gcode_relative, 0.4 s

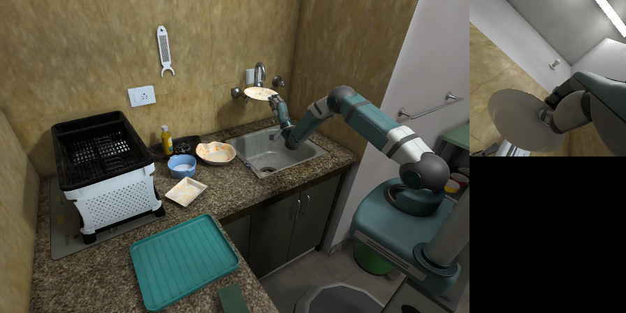R 768 -138 268, 97 -20 16, -16 2 99, 0, tips 16 47 120, 20 58 125, 4 57 125. Base. Camera -20 775 762, 62 -54 -57, -65 -76 1

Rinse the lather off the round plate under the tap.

G91 G1 X5.3 Y-28.2 Z-0.3 A0.6 B-0.4 C-0.9 S0.0
